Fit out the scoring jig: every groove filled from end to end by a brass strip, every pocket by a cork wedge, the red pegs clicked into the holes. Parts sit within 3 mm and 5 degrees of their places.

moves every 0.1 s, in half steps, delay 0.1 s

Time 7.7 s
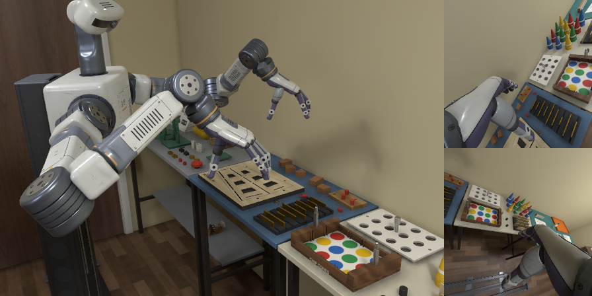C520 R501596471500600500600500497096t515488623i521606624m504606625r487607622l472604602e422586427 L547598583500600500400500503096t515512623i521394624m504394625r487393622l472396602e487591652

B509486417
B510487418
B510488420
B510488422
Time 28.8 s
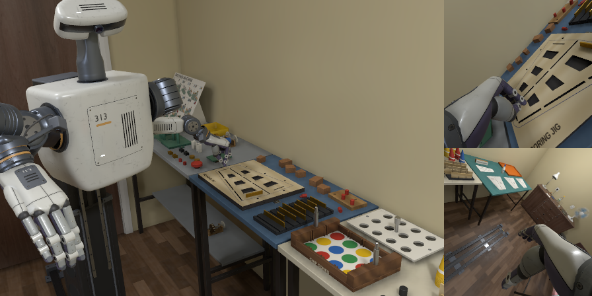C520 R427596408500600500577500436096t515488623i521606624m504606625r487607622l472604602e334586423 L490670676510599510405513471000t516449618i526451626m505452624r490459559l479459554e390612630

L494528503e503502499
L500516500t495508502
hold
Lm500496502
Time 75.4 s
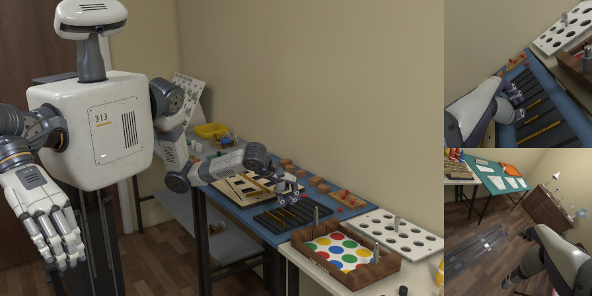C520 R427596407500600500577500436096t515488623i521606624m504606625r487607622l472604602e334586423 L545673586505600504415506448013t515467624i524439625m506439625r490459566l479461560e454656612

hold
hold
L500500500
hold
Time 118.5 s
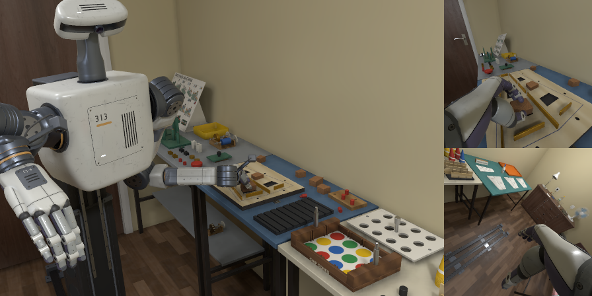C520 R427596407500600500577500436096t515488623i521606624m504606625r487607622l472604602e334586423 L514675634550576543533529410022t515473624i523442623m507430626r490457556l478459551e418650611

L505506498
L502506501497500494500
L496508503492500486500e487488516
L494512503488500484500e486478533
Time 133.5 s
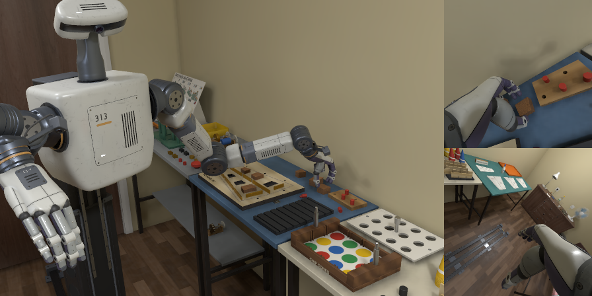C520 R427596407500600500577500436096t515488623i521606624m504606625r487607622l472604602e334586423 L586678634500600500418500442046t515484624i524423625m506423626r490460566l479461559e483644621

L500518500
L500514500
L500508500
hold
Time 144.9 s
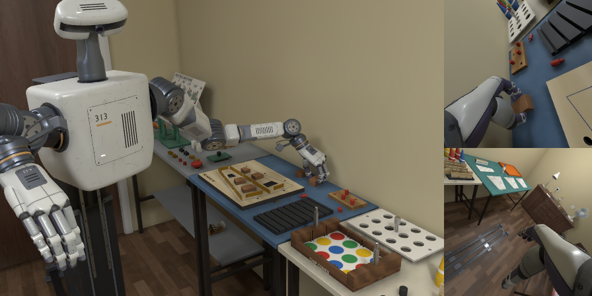C520 R427596407500600500577500436096t515488623i521606624m504606625r487607622l472604602e334586423 L582682653515598516428500569029t515476624i524432625m506431625r490459563l479461557e482628641

L500476500t502484496r500500497l500500498
L500460500r500500497l500500498
L477450496503504499500
L436446492506508501500r500499497l500499498
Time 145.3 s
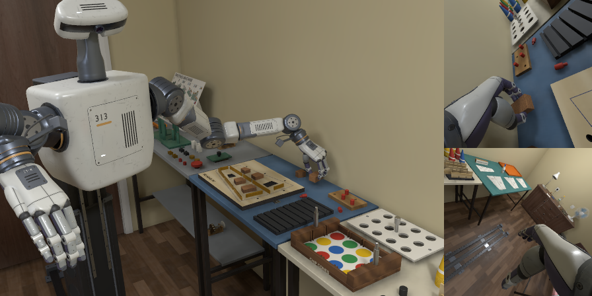C520 R427596407500600500577500436096t515488623i521606624m504606625r487607622l472604602e334586423 L582676653516597516428500570029t515476624i524432625m506431625r491460559l479461554e482627642

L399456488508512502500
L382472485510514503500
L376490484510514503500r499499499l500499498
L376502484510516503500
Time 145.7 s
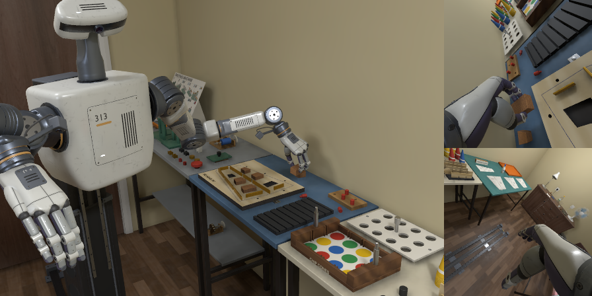C520 R426596407500600500577500436096t515488623i521606624m504606625r487607622l472604602e334586423 L560668651516596521435494575029t515476624i524432625m506431625r491459557l479460552e463629647

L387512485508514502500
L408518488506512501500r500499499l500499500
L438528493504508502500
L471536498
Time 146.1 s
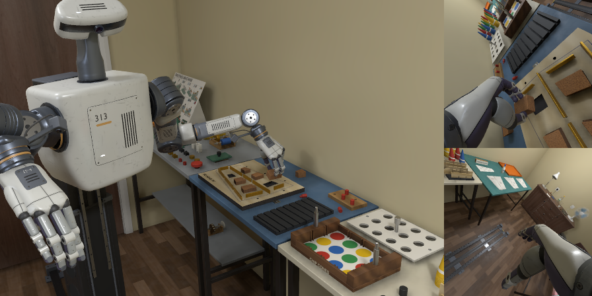C520 R426596407500600500577500436096t515488623i521606624m504606625r487607622l472604602e334586423 L538670648518595526442489581015t516468622i524438624m506436624r490458556l478458551e441631646

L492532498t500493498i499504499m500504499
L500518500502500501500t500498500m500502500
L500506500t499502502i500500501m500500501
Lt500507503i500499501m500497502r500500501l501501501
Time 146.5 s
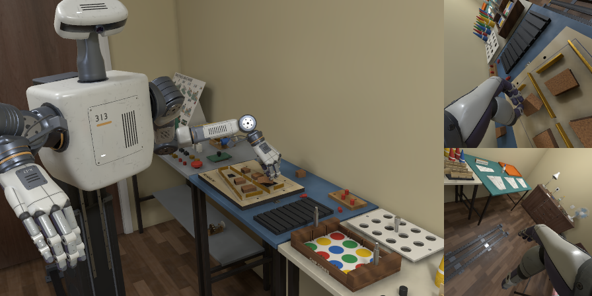C520 R427596407500600500577500436096t515488623i521606624m504606625r487607622l472604602e334586423 L537675648518595526443488581003t516459620i523442623m506441623r490457556l478458551e437632644

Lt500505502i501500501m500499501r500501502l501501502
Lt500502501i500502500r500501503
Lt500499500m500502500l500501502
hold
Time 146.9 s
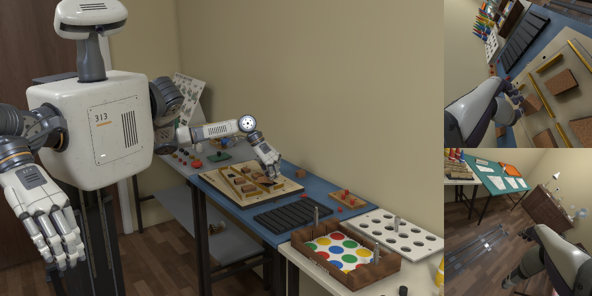C520 R427596407500600500577500436096t515488623i521606624m504606625r487607622l472604602e334586423 L536675648518595526443488581009t516464623i523441625m506439624r490458559l479459553e437632644

Lr500500501
Lt500499500i500502500l501500501
Lt500502500i500499500m500498500r500501502l501500501
L499500502t499510502i501491501m500491501r500502503l500500502
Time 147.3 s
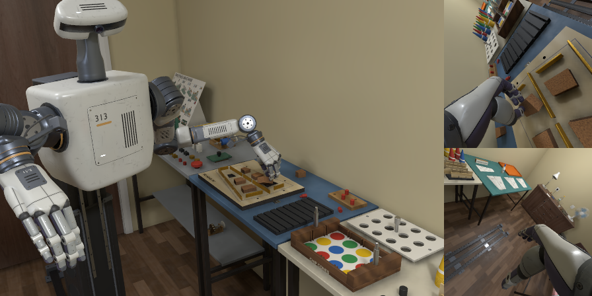C520 R427596407500600500577500436096t515488623i521606624m504606625r487607622l472604602e334586423 L536675648518595526443488581007t516463623i523441625m506441624r490458560l478460554e437632645

Lt499518502i501484501m500484502r500502504l500500503
Lt500518501i501484500m500485501l500500503
Lt500512500r500500502
Lr500500502l500500502
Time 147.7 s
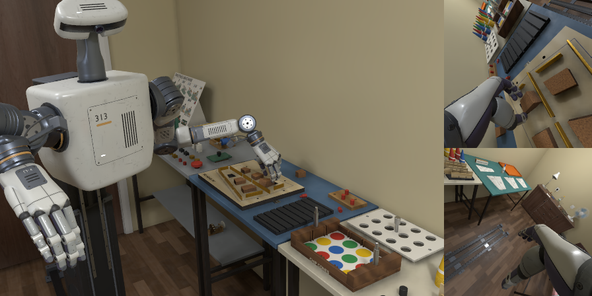C520 R427596408500600500577500436096t515488623i521606624m504606625r487607622l472604602e334586423 L536675648518595526443488581039t515480624i524426625m506425625r490460564l479460557e437632645

hold
Lr500499502
L502498501l500501501
L502496501
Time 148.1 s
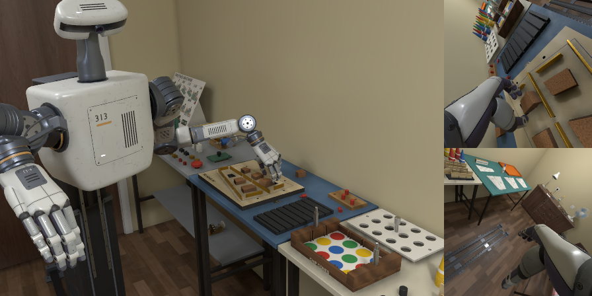C520 R427596407500600500577500436096t515488623i521606624m504606625r487607622l472604602e334586423 L536675648518595526443488581045t515483624i524423625m506423625r490460566l478460559e437632645

L500490500
L498484499l501500500
L500480500
L500476500
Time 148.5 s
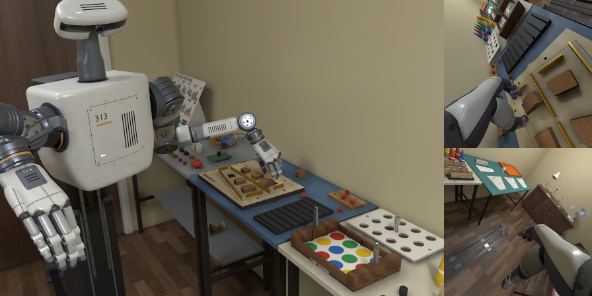C520 R427596407500600500577500436096t515488623i521606624m504606625r487607622l472604602e334586423 L536673648518595526443488581045t515484624i524423625m506423625r490459567l478461560e437631645

L500476500
L500480500
L500488500
hold
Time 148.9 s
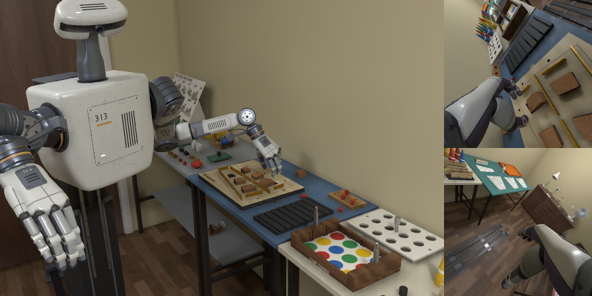C520 R427596407500600500577500436096t515488623i521606624m504606625r487607622l472604602e334586423 L536668648518595527443488581045t515484624i524423625m506423625r490459567l479461560e437630646

hold
L500498500489500512500
L500498500478498524500
L502500501470498534500
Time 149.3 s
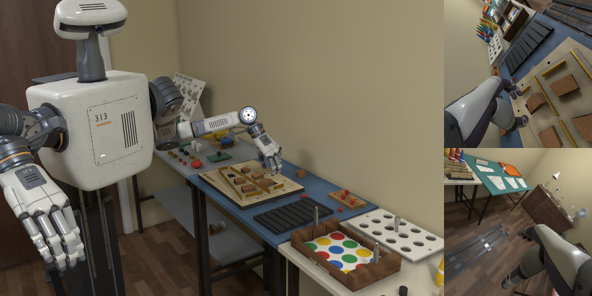C520 R427596407500600500577500436096t515488623i521606624m504606625r487607622l472604602e334586423 L536667648512597521443489582045t515484624i524423625m506423625r490459567l479461560e439629647

L500504500465498538500
L500508500465500538500
L500516500471500532500
L500524500482500520500
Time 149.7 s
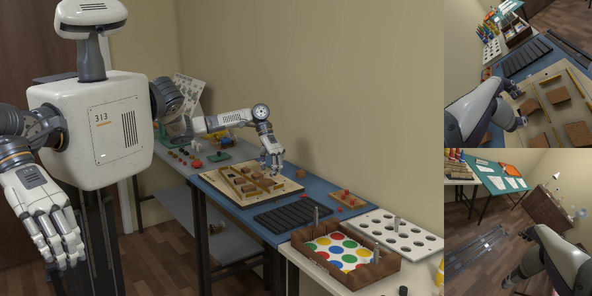C520 R427596407500600500577500436096t515488623i521606624m504606625r487607622l472604602e334586423 L535669647486599498445494583045t515484624i524423625m506423625r490459567l479461560e452625651

L498528499491500511500
L498518499
hold
hold
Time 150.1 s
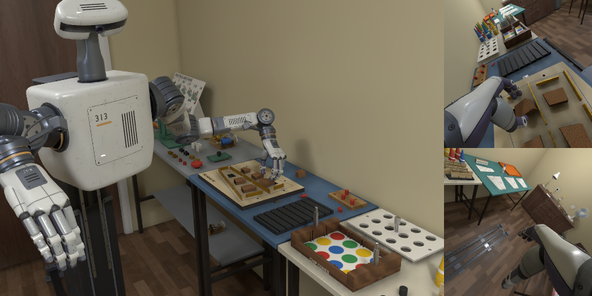C520 R427596407500600500577500436096t515488623i521606624m504606625r487607622l472604602e334586423 L535673647478597492445495584045t515484624i524423625m506423625r490459567l479461560e457625651

L499508502501498498500
L499518502500496500500
L499522502500496500500
L500520500
